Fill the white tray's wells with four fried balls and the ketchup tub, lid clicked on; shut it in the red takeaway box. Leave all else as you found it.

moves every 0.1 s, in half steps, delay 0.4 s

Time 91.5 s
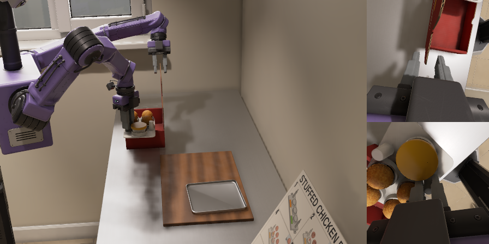C524 R445691675500600499444499417016e428594609 L472666752504587450400500493030e389633764

R502500543
hold
hold
hold
hold
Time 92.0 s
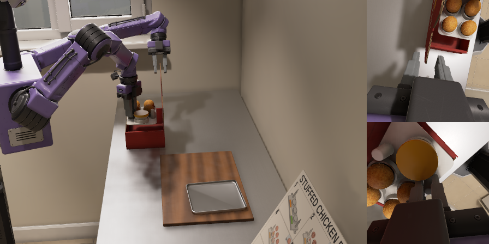C524 R445691701500600499444499417016e429599629 L472667753504586450400500493030e389633764

R517516501
R530536504502498499500
R530564502
R517580501e523538522
R504588501501500498500e522540525
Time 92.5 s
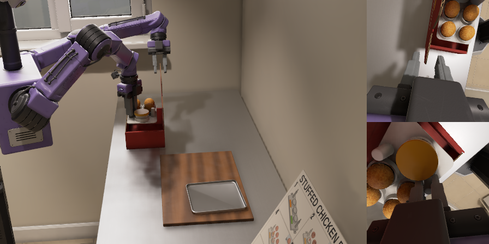C524 R445691702500600500444500417016e429600629 L472667753504586450400500493030e389633764

R500582500
R498566501
R500546500
R500524500
R500510500502500499510
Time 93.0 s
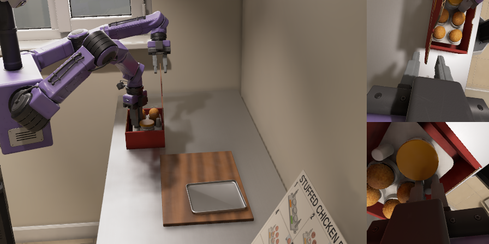C524 R449707703500600500445500417016e434608634 L472667753504587450400500493030e389633764

R498502499500500500507
hold
hold
hold
hold
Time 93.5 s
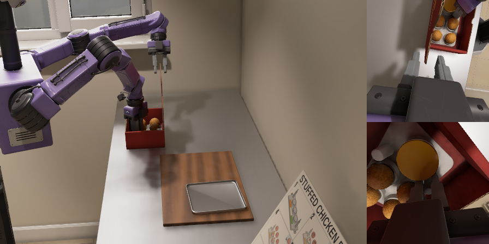C524 R449715703501600501445501417026e434611636 L472666753504587450400500493030e389633764

hold
hold
hold
hold
hold
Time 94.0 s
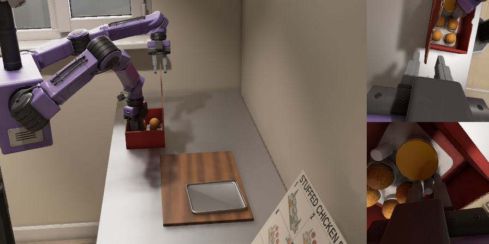C524 R449715703501600501445501417023e434611636 L472667753504586450400500493030e389633764

R500494500
R500468500
R500434500
R499392498500498500500e483454463
R500366494500494500500e480448452
R505360480501476498500e485450434
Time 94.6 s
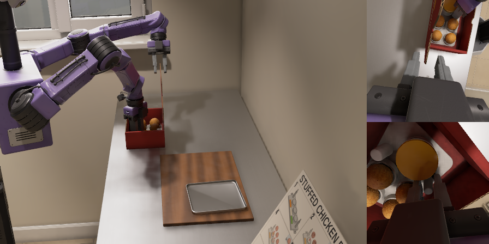C524 R449715703501600501445501417023e434610636 L472667753504586450400500493030e389633764

R507374467501454496507e490460424
R509408453502436493500e502476416
R512438449502426493500e511492416
R513458444504424493500e516504414
R513464444504422493500e516512412
